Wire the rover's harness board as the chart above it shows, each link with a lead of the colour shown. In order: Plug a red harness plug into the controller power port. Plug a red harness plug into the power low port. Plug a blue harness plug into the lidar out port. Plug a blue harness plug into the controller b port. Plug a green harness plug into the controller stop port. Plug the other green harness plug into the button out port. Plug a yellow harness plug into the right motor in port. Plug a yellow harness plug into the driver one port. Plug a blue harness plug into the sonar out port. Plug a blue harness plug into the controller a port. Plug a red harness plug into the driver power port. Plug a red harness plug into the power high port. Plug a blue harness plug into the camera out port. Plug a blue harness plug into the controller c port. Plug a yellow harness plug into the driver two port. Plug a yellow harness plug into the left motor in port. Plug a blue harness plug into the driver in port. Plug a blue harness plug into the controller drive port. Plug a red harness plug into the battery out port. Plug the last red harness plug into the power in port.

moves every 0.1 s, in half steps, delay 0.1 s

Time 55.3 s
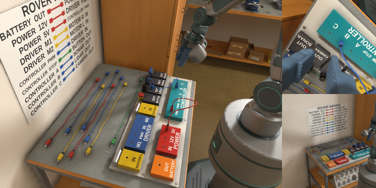C540 R555639477476597503513506401026e617517417

R370498534495522494500
R371508529497524493500
R376522527499524492500
R382540526499524492500
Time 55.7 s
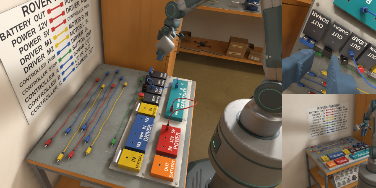C540 R525639486484599504493503400026e596526430

R396568522498526490500
R416592518496524486500
R443608510496516486500
R469610505495510489500
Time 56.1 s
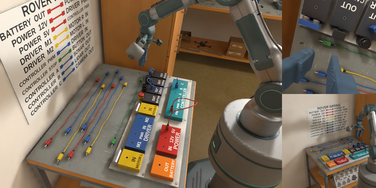C540 R507657491495600502477501403026e575543440

R488592499496504491500
R497566497498500495500
R501532497499500498500
hold
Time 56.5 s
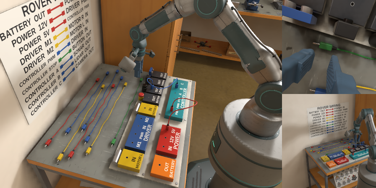C540 R505672491501600500475500403026e567553444

R502498499
hold
R502500499
R514506511
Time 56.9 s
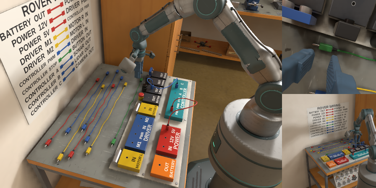C540 R505672491500600500475500403026e568553445

R525514522
R521516517499500503500
R509514505
R504510498
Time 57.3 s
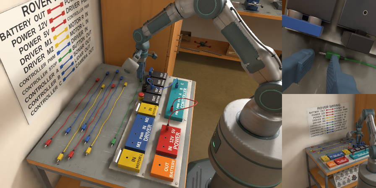C540 R509675494499600499475499403026e569554447

R501506497
R498502495
R493502490
R485502481
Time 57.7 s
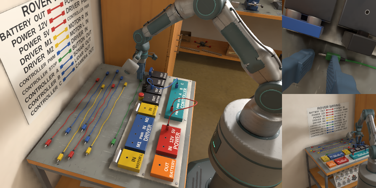C540 R508676494499600500475499403026e568555447

R478502475
R472502471
R472502471
R474502472500500500500
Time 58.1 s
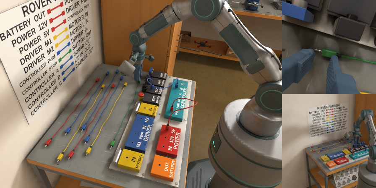C540 R503676490500600500475500403026e566555445

R481502478
R486502484
R494500492
R500486496
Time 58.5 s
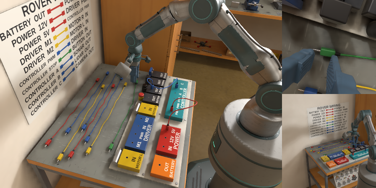C540 R499676486500600500475500403026e563557443

R501470497501498502500
R503454501506490499500
R506446499512480497500
R512438497519466489500
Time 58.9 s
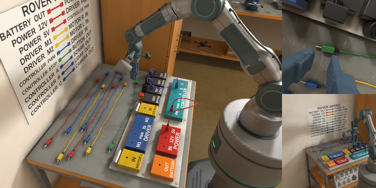C540 R500670486500600502480502402026e565554441

R516430497524452480500
R523430497528444474500
R529436496528440470500
R534440493528440465500
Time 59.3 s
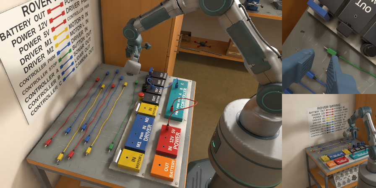C540 R504655485511596525524522405026e568544431

R534444493529442461500
R516454493530442460500
R499470494530444458500
R490502498526446456500
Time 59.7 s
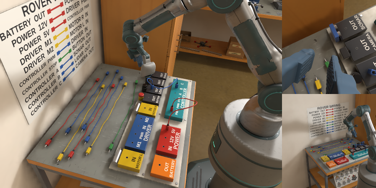C540 R508646484521583552567526431026e568540422

R486534504525448452500
R490552507523450448500
R494558505523454448500
R497562503518460452500
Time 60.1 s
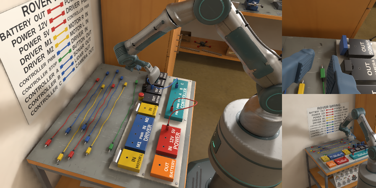C540 R505655485525564572593504464026e557551419

R498566501515468460500
R500558500508482474500
R502546499501494488500
R504524500
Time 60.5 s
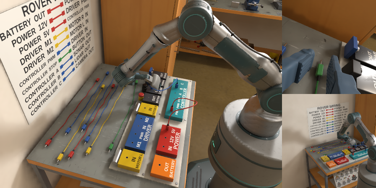C540 R504667486526554580597486478026e549560418

R504508500500500500500
hold
hold
R502506505500494500494
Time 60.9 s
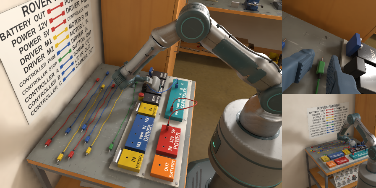C540 R504669486526554580597486479026e548563418

R505516511500488500500
R507518515501488502500
R506516513499490503500
R505514506
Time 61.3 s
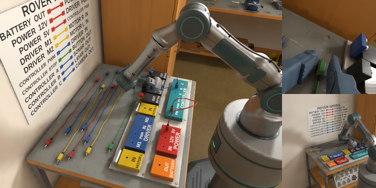C540 R505673488519554582598486486020e548563420

R503514501500498500500
R499512498
R499506498
hold
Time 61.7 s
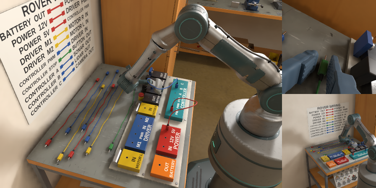C540 R505676489518554582598486487020e547565420

R502500499
R502500499500500500480
hold
hold
hold
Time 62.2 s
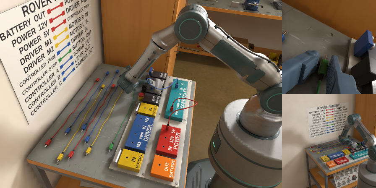C540 R505676489518554582598486487013e547565420

hold
hold
R502492499
R501480497
R502464495
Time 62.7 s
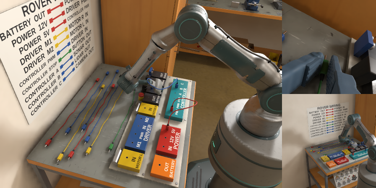C540 R505676489518554582598486487011e547565420

R500456489
R500464489
hold
hold
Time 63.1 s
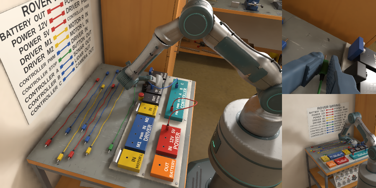C540 R505668487518554582598486487011e550560418

hold
hold
R502496499
hold
R501480493496500502500
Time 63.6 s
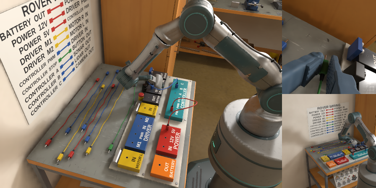C540 R505669487518554582598486487011e550560418

R501458482494502505500
R503434468483506510500
R508418459469512514500
R513410455457516517500
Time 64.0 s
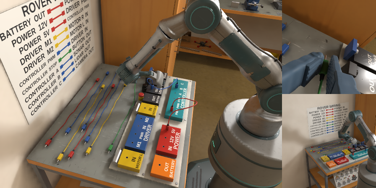C540 R505659482518562577598490486011e559548416

R518414452450518520500
R530424449446516522500
R545432449444514523500
R559446450443514525500
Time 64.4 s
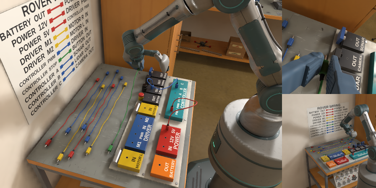C540 R509644473515584552597497477011e573535416

R568462452442516526500
R574478454444518527500
R576488453447520528500
R578496454452524530500
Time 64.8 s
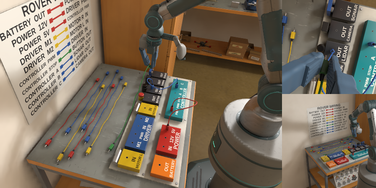C540 R525636462498599510593505465011e599521416

R580504458455528531500
R579514461459532531500
R577526461463536530500
R570546466467540524500
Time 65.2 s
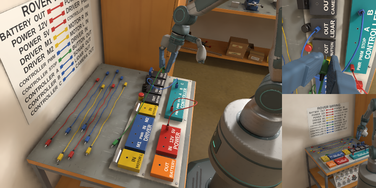C540 R539637454477596485584512446011e611518415

R561566471468542516500
R545580478471538509500
R531588486474532505500
R518576492480522500500
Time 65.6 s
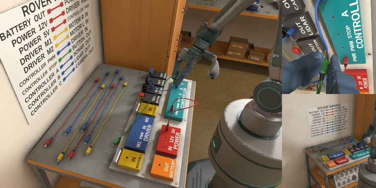C540 R552653447456586472561505421011e611520426

R508556494487512495500
R504530494493504494500
R503512497
hold
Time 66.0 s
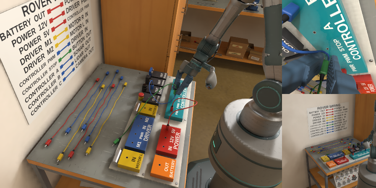C540 R554664446456584468554496416011e606524434

hold
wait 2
R499496498
hold
hold
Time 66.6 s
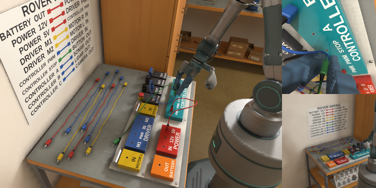C540 R554664446456584468554496416011e606524434

R501470497
R501444497
R501432497
R503440497
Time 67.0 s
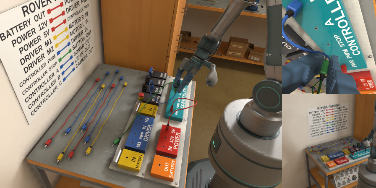C540 R554658446456584468554496416011e609522429

R510468493498504501500
R520504487499510503500
R524538485502516504500
R527556486503518503500
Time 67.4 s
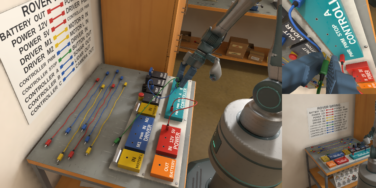C540 R556653445453583470550497413011e614519424

R522554490502514499500
R513542494498508496500
R505522498
hold
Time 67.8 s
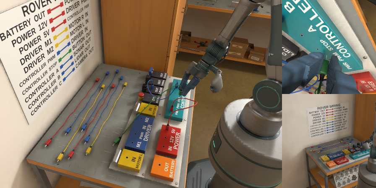C540 R560663443451583474542497409011e611522430

R502498499502500499500
R501498497
hold
hold
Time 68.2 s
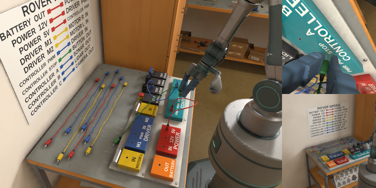C540 R560664443452584475542497409011e610522431

hold
hold
R503502503
R503508507
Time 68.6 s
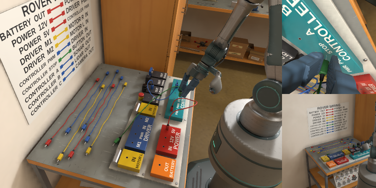C540 R560664443452584475542497409011e610522431

R503510512
R502508510
R495504504
R487500499
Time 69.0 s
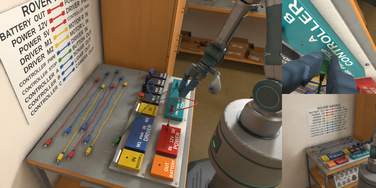C540 R560666446452584475542497409011e609524434

R481498497501500502500
R481498497
R482498499
R482498499
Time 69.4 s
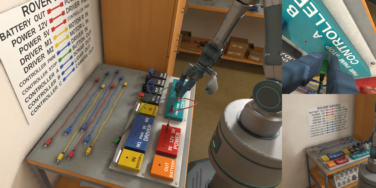C540 R556667446451584475542497409011e607524434

hold
hold
R501496497
hold
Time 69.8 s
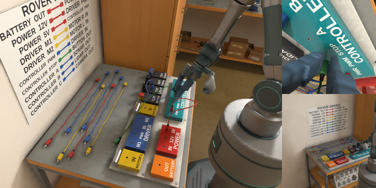C540 R554667446451583475542497409011e606525434

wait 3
R502498499
R500502500
R498504501
R500506500
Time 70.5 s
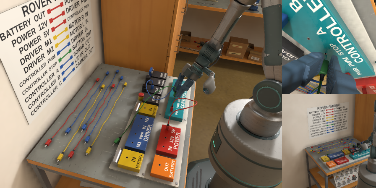C540 R554667446451583475542497409011e605525435

R502508499
R502510499
R501508497502500495500
R504508498508500483500
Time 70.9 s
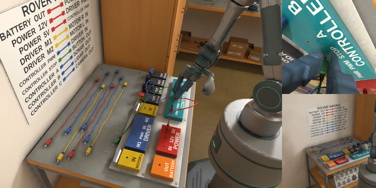C540 R554669446451583475542497409011e604526437

R505504498511500475500
R508504499512500473500
R508504499512498473500
R508504499514498472500
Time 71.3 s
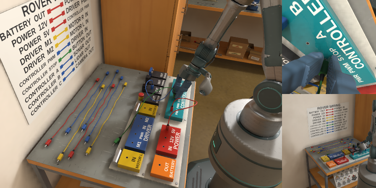C540 R554669446465592481542497409011e602524429

R508506499515498469500
R506506499515500469500
R506508499511500475500
R504510498507500486500
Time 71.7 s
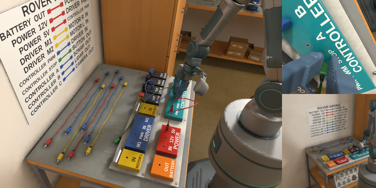C540 R555669447483598489542497409011e600523425

R504514498
R501516497
R501514497
hold
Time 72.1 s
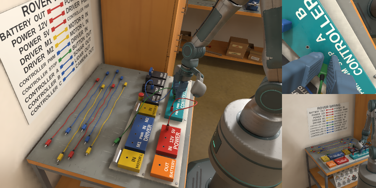C540 R555670447488599492541498409011e598523424

hold
hold
R503504497
R503498497498500496510
R503496497499500498509
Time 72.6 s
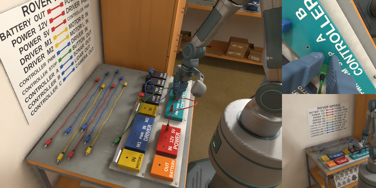C540 R555670447488599492541498409011e598524424

hold
hold
R502496499
R506488499
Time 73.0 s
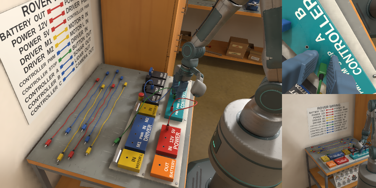C540 R556670447488599492541497409020e599523424

R513478499500500500506
R515460500504502505500
R512442497506502508500
R499420478506500513500
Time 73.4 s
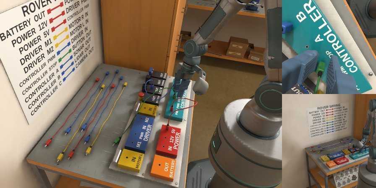C540 R558664447486599494541500409026e607519418

R478410455502494514500
R454426426495484509500
R434454405488476503500
R419478396483472497500
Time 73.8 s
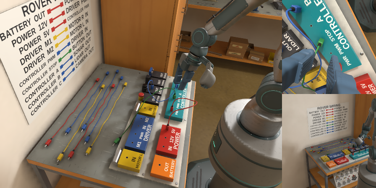C540 R551648436479598492547503412026e617515406

R415490393479472492500
R411500398478474490500
R407506404478476490500
R402514408480478489500
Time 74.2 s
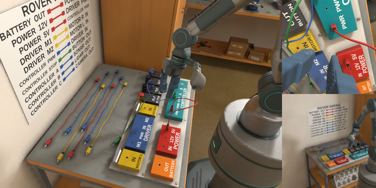C540 R535646417487597478561491421026e606518407

R400522413483478492500
R397528417490480498500
R395532422495480502500
R395540426496480506500
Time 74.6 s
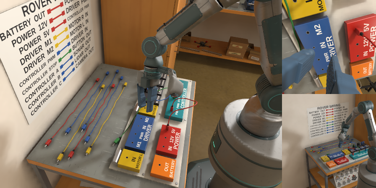C540 R513651399498595468572479434026e584526406

R397550432499482507500
R409562438499486507500
R424570448499490503500
R453566468498494501500
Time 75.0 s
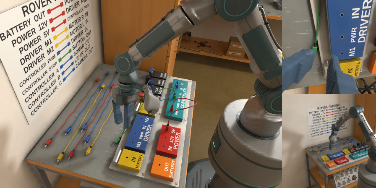C540 R490662384500594467581480445026e561543400

R477556484497498499500
R493532494
hold
R501498502501500502500
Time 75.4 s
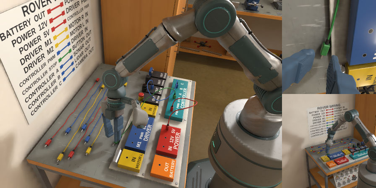C540 R485672380502594466582479446026e555549400

hold
hold
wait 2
R503498503
hold
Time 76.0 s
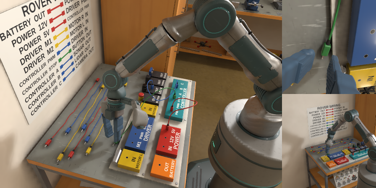C540 R485672380502594466582479446026e555549400

hold
hold
R503500501500500500488
R503504503
R503510503
